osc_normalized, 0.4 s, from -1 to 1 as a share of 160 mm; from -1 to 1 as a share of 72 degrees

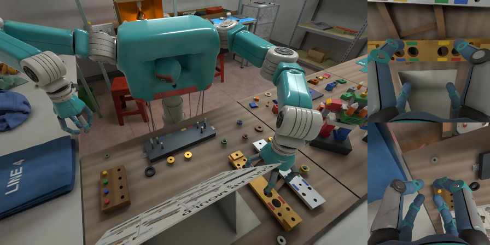R 308 -377 183, 0 0 -100, 78 63 0, 24, tips 0 -18 123, 19 0 123, 0 19 123, -19 0 123. L 611 159 100, -1 0 -100, 61 79 0, 99, tips 0 57 123, 56 0 123, 0 -56 123, -56 0 123. Base. Camera 803 -151 576, -71 19 -68, 29 96 -3

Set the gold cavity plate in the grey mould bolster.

[0.000, 0.000, 0.000, 0.000, 0.000, 0.000, 0.61, 0.000, 0.000, 0.000, 0.000, 0.000, 0.000, 0.000, 0.000, 0.000, 0.000, 0.000, 0.000, 0.017, -0.010, -0.048, -0.002, 0.000, 0.012, -0.58, 0.000, 0.000, 0.000, 0.000, 0.000, 0.000, 0.000, 0.000, 0.000, 0.000, 0.000, 0.000, 0.000, 0.000, 0.000]
